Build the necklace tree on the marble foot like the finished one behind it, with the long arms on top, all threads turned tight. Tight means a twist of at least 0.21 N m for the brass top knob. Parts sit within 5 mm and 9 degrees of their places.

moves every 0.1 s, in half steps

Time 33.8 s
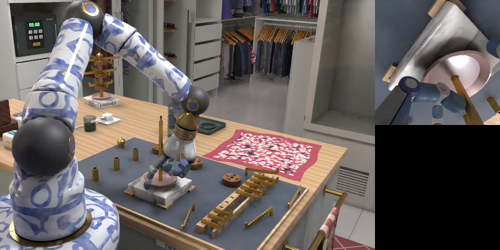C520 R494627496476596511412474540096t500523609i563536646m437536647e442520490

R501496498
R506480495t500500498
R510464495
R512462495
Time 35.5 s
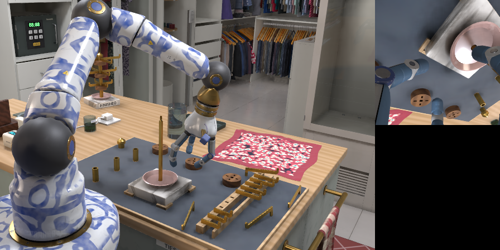C520 R510612502479597509413477543071t500478647i546526646m452527647e447519488

R554498590496512493500t500468500i489494500m511494500
R513500602495514490500t500480499i489494500m510494500
R463500602495512490500t500501498i490494500m510494500
R425500588495510490500t500512499i490494500m510494500
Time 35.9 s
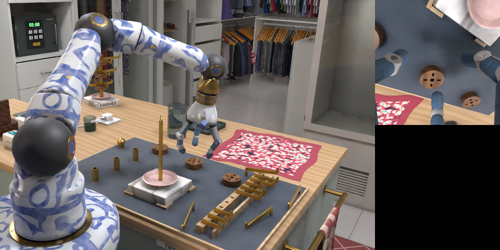C520 R510612523486599506416485552067t500455647i534519646m464520647e447527495

R404500569497510491500t500512500i490494500m511494500
R392502553498510493500t500512500i490494500m511494500e399502501
R387506534496510493500t500512500i490494500m511494500e396500491
R382510518496510493500t500512500i496498500m509495500e394492478
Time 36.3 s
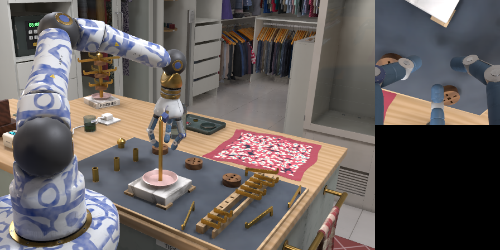C520 R486613534493600504420492559038t500471647i522513647m477513647e425528495

R379510500496510493500t500505500i496498500m505497500e395490468
R380510490495510494500t500505500i497498500m503498500e397494460
R386510488495508494500t500503499i496498499m504498499
R399510488495508494500t500507498i492496497m508495497
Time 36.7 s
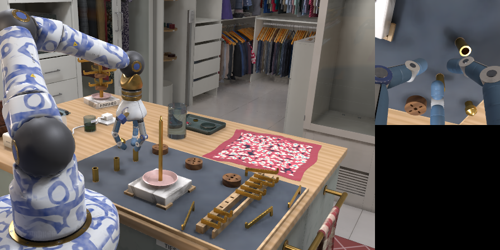C520 R461616532498600501424498565027t500478646i518511646m482510646e402526486

R423514491497506497500t500501500i499500500m501499500
R456522495t500503499i497498499m503498498
R482520499498500499500t500498501i503501502m496502501
R496510499t500499501
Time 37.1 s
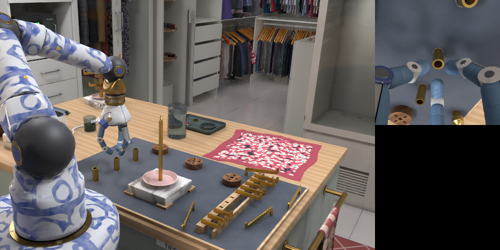C520 R452620531500600500425500566023t500479646i517510646m484509645e394528482

hold
Rm498501501
hold
R499506502
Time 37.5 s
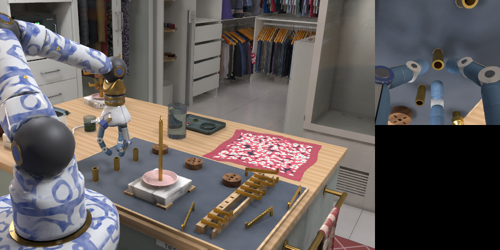C520 R452620531500600500425500566026t500479647i518510647m481510646e394528482

R499520502
R500528500
R501528498
R501522498
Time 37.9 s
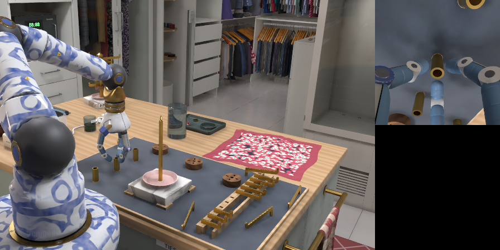C520 R452626531500600500425500566027t500479647i518510647m481510647e394530484

hold
hold
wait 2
Rt500503500i497499500m502499500
Rt500505500i495497500m504498500
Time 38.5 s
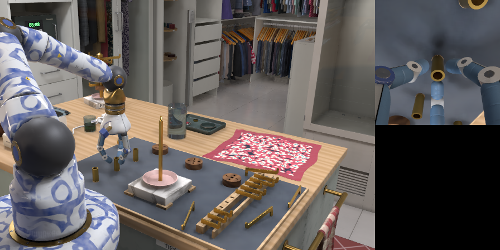C520 R452626531500600500425500566024t500480647i517510647m482510647e394531484

Rt500505500m504498500
Rt500505500i495497500m505498500
Rt500505500i495497500m505498500
Rt500506500i499499500m505497500
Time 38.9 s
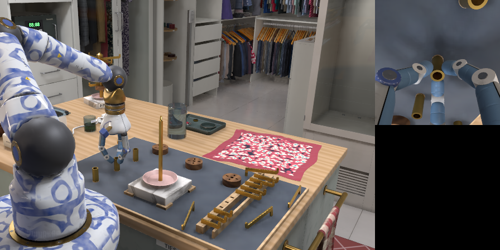C520 R452626531500600500425500566015t500485647i513507648m486508647e394531484

Rt500503498i496498497m503498498
Rt500505496i491495494m507495495
Rt500508495i486492492m511493493
Ri488493494
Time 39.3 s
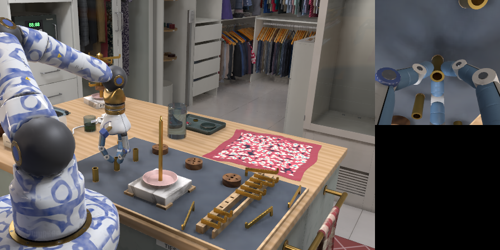C520 R452626531500600500425500566013t500486646i512507646m487508646e394531484

Ri489494494
hold
hold
R500476500
R503450497
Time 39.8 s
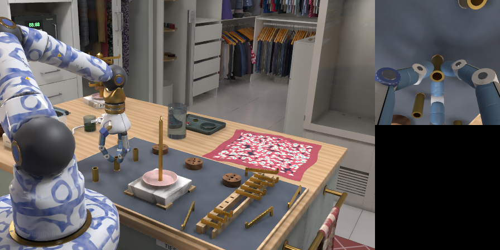C520 R452624531500600500425500566013t500486646i512507646m487508646e394530483

R517430484e503468478
R533416473e510460474
R545408462e519452472
R552406453e524452470
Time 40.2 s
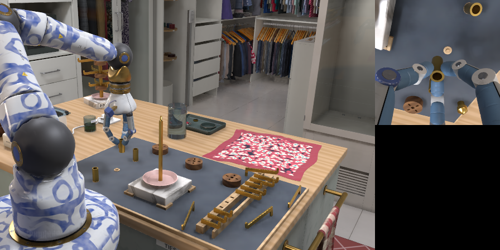C520 R458607525500600500425500566013t500486646i512507646m487508646e396521478

R554408452500502500500e526454470
R554408452e527458473
R554408452e529460473
R556408452e533464475
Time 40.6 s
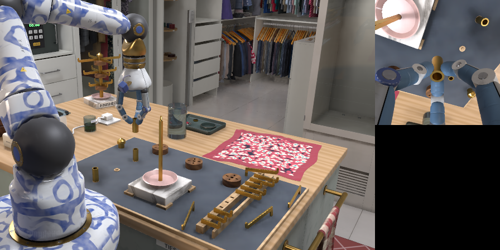C520 R470586515499600501426499567013t500486646i512507646m487508646e402511471

R557410451e534466477
R558414449e536470480
R559432449e536474484
R556456452e535480488
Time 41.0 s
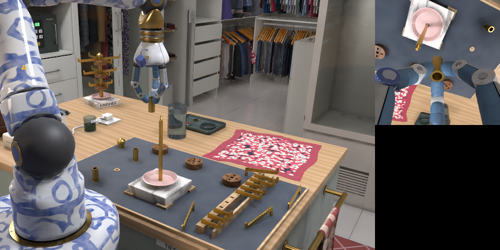C520 R482569504499600501426499567013t500486646i512507646m487508646e410504466

R539490468
R517514484
R506516495
hold
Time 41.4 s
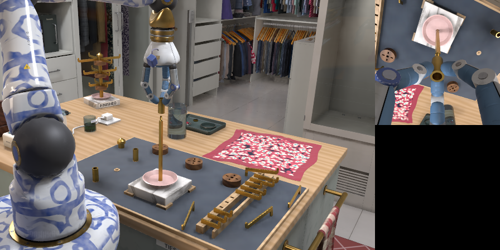C520 R487569499499600501426499567013t500486646i512507646m487508646e414502465

hold
hold
hold
R498502499
R498504499501500498500
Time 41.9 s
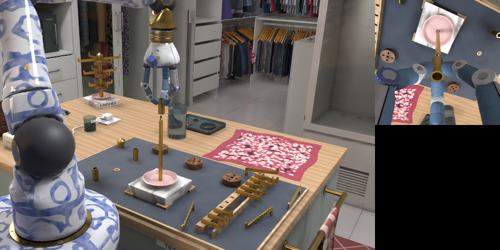C520 R487569499499600501426499567013t500486646i512507646m487508646e413502465

R498506499
R498508499
R501508498
R501508498
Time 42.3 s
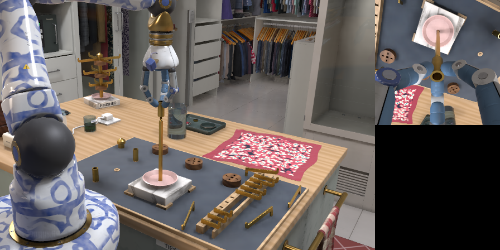C520 R487571499500600501426500567013t500486646i512507646m487508646e413502465

R500510500
R500510500
R500508500
R500508500
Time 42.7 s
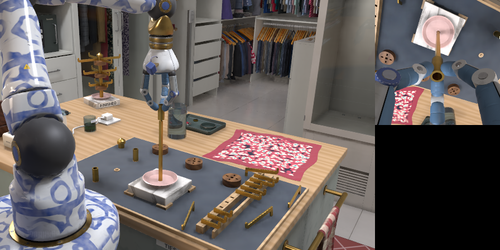C520 R487573499500600501426500567013t500486646i512507646m487508646e413503466

R500510500
R500510500
R500508500
R500508500i490495495m511494494e498504506
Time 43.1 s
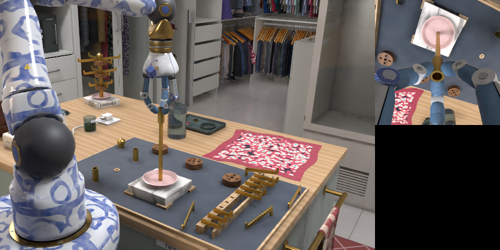C520 R487575499500600501426500567013t500486646i512507646m487508646e413503466

Re498504506
hold
hold
R500520500
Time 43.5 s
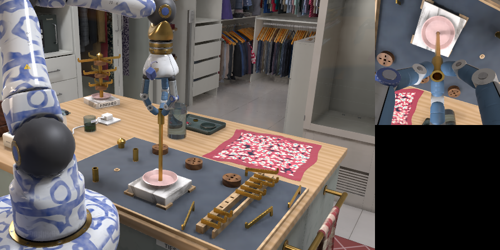C520 R487576499500600501426500567013t500486646i512507646m487508646e413503467

R500540500
R500542500
R500536500502500501500e500508513
R500520500e499506510
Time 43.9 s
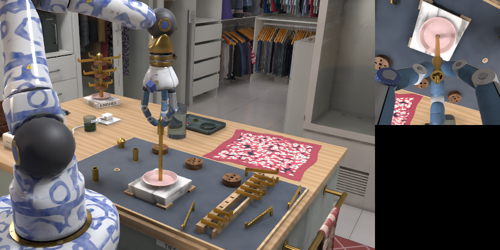C520 R487585499500600501426499567013t500486646i512507646m487508646e413505469

R500506500e499502502
R501500498
hold
hold
hold
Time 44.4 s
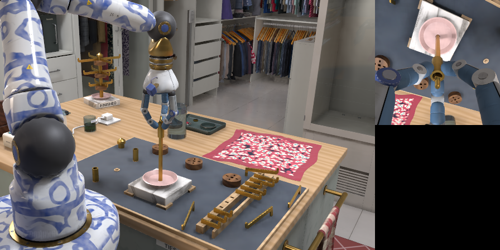C520 R487586499500600501426499567013t500486646i512507646m487508646e413505469

Rt500497499i494496497m507496496
hold
Rt500497499i494497497
Rt500496499i493498497
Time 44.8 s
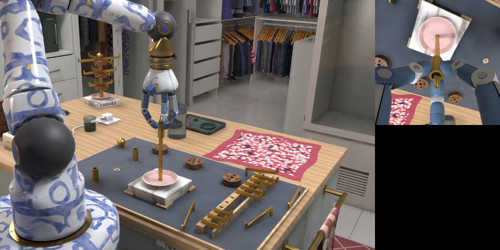C520 R487586499500600501426499567015t500482645i512505646m487507646e413505469

hold
Rt500494501i493499497
hold
hold
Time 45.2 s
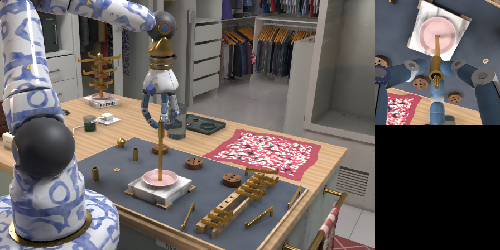C520 R487586499500600501426499567019t500476646i512506646m487507646e413505469

hold
R502506499503500505500
R503516497508500509500
R506524495514500515500
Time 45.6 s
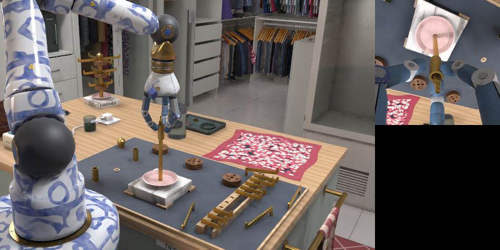C520 R487588499495600505426493566019t500476646i511506646m487507646e415504469

R506528495519500520500
R506530495522500523500
R506532495523500526500
R506532495525500528500
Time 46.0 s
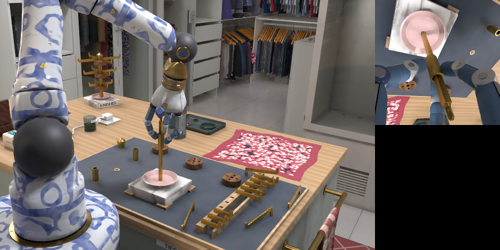C520 R487595499477595522429468563019t500476646i512506646m487507646e429500467

R506532495525500527500
R504534495523500526500
R504538495522500523500
R505548497516500517500
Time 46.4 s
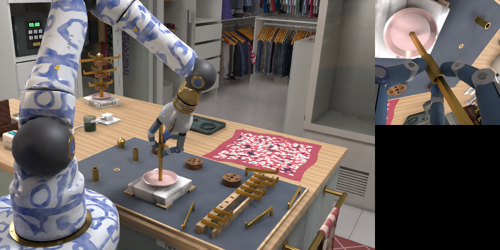C520 R487602499460584537437446556019t500476646i511507646m487507646e444502470

R503558497509500511500
R501560496505500506500
R501554496e519540541
R501546498e507542546
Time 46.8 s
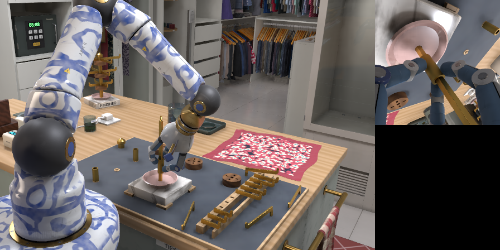C520 R487614499457581539439442554019t500476646i511507646m487508646e451510479

R501538498e507534533
R501526498
R501516498
R502508499
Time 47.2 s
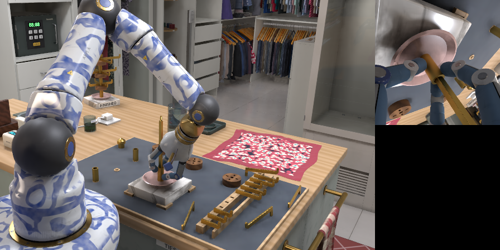C520 R487620499457582539439442554019t500476646i511506646m487507646e453515484

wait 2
Rt500501500i496498498m505497497
Rt500501500i499499499m502499499
Rt500499500i501500500m499500500
R501500498t500498500i501501500m499501500
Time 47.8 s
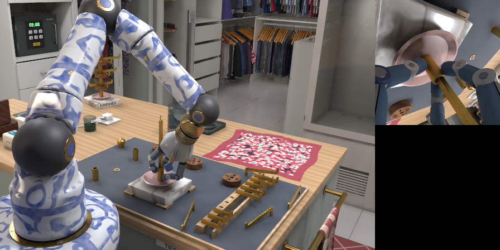C520 R487620499457582539439442554021t500476646i512507646m486508646e453516484

Rt500497500i501501500m498501500
Rt500497500i502501500m498501500
Rt500494500i506504500m494503500
Rt500494500i511506500m491505500
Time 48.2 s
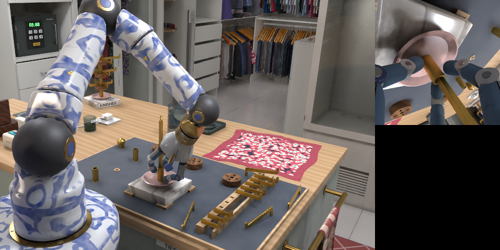C520 R487620499457582539439442554030t500471646i516509646m482510646e453516484

Rt500497500i510506500
Rt500501500
Rt500503500
Ri502501500
hold
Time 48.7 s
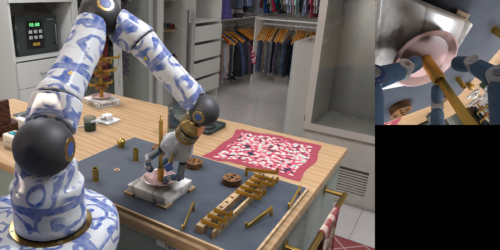C520 R487620499457582539439442554041t500471646i525515646m476514646e453516484

hold
R511484491t500494500i506503500m494504500
R520468481t500488500i510506500m489506500
R528458475
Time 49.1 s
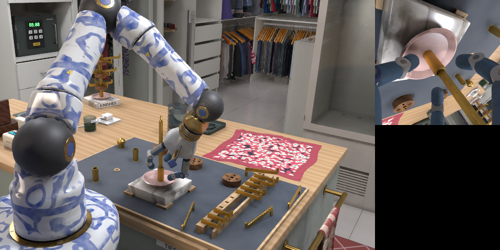C520 R490615496458582539439442554057t500463646i531518646m469518646e453514482

R534458479499498498500m494504500
R554466496495494488500i503501500
R571480520492488479500
R564502557488482471500
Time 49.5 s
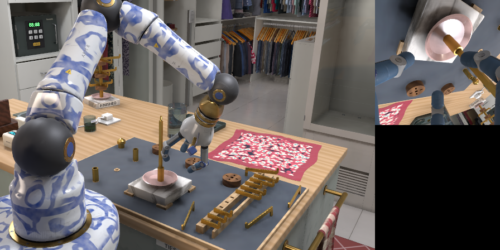C520 R503609497465588532430452552065t500459646i535520646m465520646e455513481

R548518590485478466500
R528528607483478468500
R516532612483478468500
R511534614484478470500
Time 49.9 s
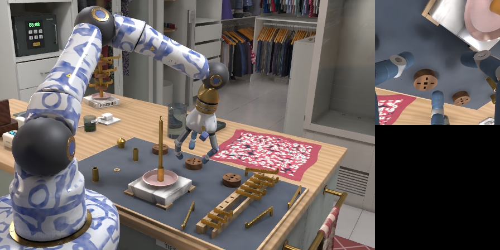C520 R510615519482597515413478543065t500459646i535520646m465521646e448524492

R508534611483478472500
R507532600483480474500
R505530585488482478500
R502530555492488485500
